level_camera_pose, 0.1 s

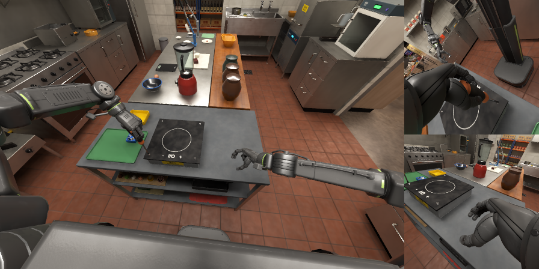R 152 547 276, -52 85 -7, -15 -1 99, 44, tips 12 11 104, 20 67 105, 5 68 105, -8 34 55, -18 33 50. L -289 467 362, -1 100 0, -88 -1 48, 24, tips 14 -20 104, 21 -54 105, 6 -58 105, -9 -36 47, -18 -35 43. Base. Head 6 52. Camera 720, 0 78 62, 100 0 0
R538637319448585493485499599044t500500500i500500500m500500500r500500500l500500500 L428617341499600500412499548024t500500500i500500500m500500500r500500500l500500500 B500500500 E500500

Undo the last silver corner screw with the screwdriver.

R538637319448585492485499599044 L429618341500600500400500504009t501481494i499506498m500512496r500501500
